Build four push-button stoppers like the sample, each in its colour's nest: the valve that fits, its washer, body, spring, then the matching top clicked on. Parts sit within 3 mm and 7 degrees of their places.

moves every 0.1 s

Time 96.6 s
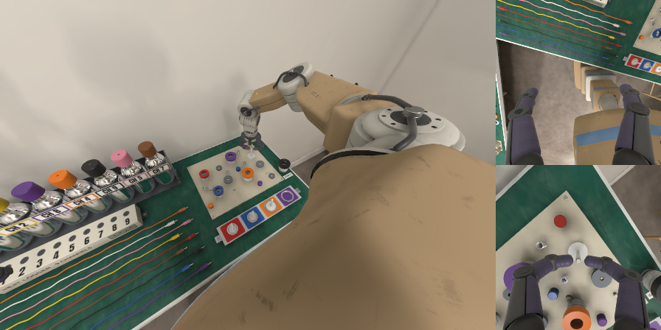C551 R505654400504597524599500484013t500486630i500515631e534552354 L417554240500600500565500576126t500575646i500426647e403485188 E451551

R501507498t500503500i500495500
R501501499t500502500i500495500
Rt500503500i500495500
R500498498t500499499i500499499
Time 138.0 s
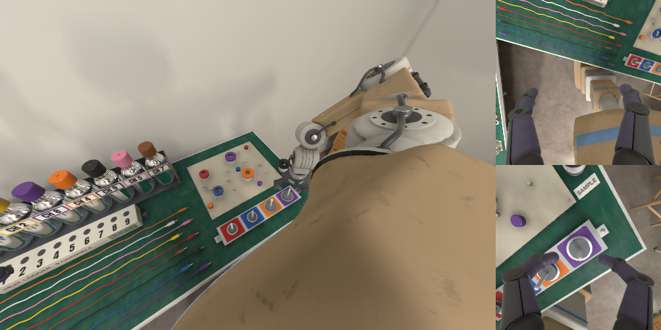C551 R543650339501599514599501487059t500462637i500538639e583544345 L417554241500600500565500576126t500575646i500426647e402485188 E451551

R462484509503496499500
R452494513503496499500
R450497513503496500500
R450498512503496500500
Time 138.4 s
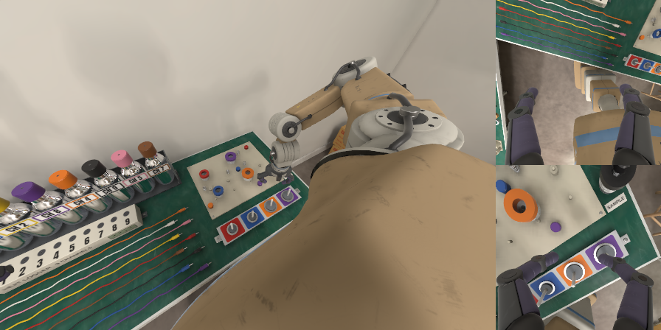C551 R525644344500598518600501494060t500462638i500538639e565547353 L417554241500600500565500576126t500575646i500426647e403485188 E451551

R451499511503496500500
R452499511504496500500e449502506
R450498512504496500500
R450498512503496500500
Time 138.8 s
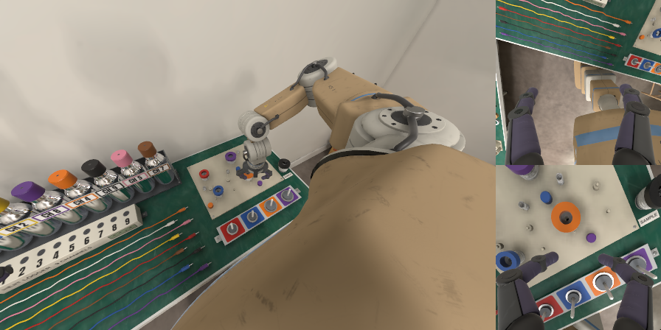C551 R507644349499597522600501499060t500462638i500538639e544548356 L417554240500600500565500576126t500575646i500426647e403485188 E451551

R450498512503495501500
R450498512503495501500
R452498511504496500500
R451498511504496500500
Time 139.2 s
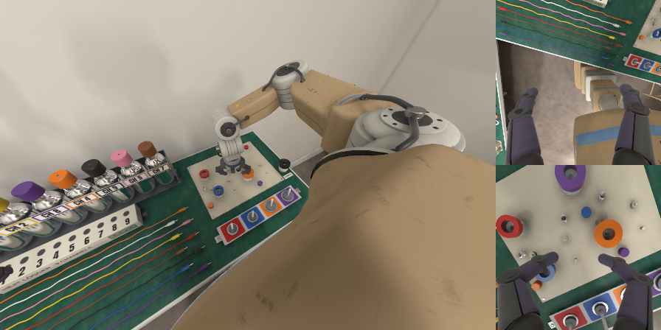C551 R483644356498596527600500506060t500462638i500538639e527549353 L417554240500600500565500576126t500575646i500426647e403485188 E451551

R451498512503496501500
R452498512503496501500
R452499512504496501500
R451500512504495501500
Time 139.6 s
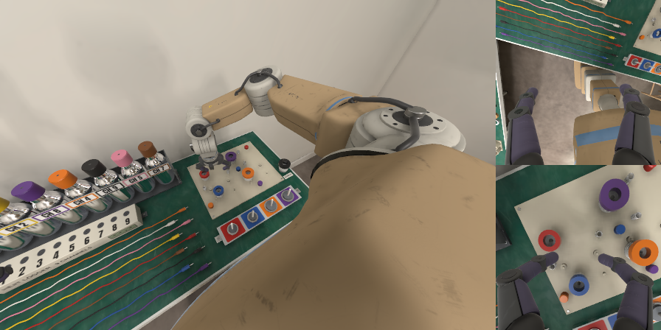C551 R465644361497595530599500511060t500462638i500538639e510550347 L417554240500600500565500576126t500575646i500426647e403485188 E451551

R454504511504495501500
R470514507504496501500
R488522503504496501500
R499519501
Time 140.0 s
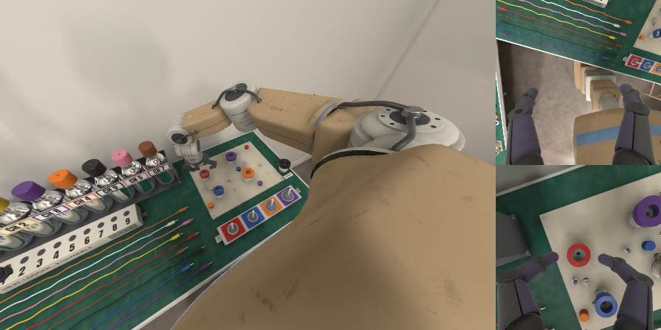C551 R449650365494594534598500518060t500462638i500538639e499555338 L417554240500600500565500576126t500575646i500426647e404485188 E451551

R502512500501498501500
hold
R502501500
hold
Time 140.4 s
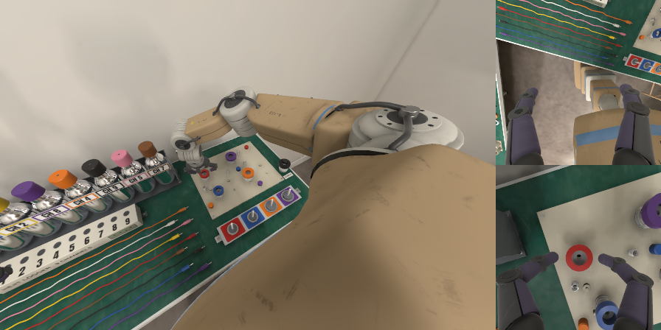C551 R449653365493593535598500520060t500462638i500538639e499557337 L417554240500600500565500576126t500575646i500426647e403485188 E451551

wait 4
R502498499
hold
hold
hold
